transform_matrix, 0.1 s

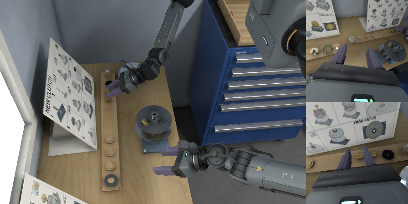R 592 -167 73, 84 2 -54, 2 -100 0, 37. L 424 287 214, 75 -33 -57, -41 -91 0, 60. Base. Camera 526 782 1073, -9 -65 -75, -99 10 3
right matrix: 0.545 0.021 0.838 0.592 0.010 -1.000 0.019 -0.167 0.839 -0.002 -0.545 0.073; gripper: 0.037
left matrix: 0.522 -0.408 0.749 0.424 -0.238 -0.913 -0.332 0.287 0.819 -0.005 -0.574 0.214; gripper: 0.060
base: 0.000 0.000 0.000

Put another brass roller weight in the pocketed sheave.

right matrix: 0.543 0.015 0.840 0.594 0.009 -1.000 0.012 -0.170 0.840 0.001 -0.543 0.071
left matrix: 0.522 -0.408 0.749 0.424 -0.238 -0.913 -0.332 0.287 0.819 -0.004 -0.574 0.214
